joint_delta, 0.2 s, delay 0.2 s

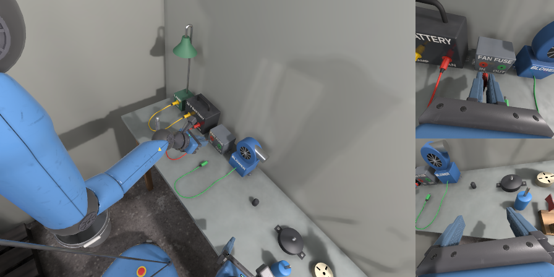R joints -31 -28 114 -8 -37 -165, 388 -50 930, 70 33 -64, 38 -92 -6, 94. L joints 32 -11 91 -142 34 -48, 494 382 883, 81 10 -58, 12 -99 0, 14. Torso joints 802. Camera 173 -36 1554, 40 49 -77, 86 -49 14

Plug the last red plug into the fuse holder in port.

L486518469477469535486
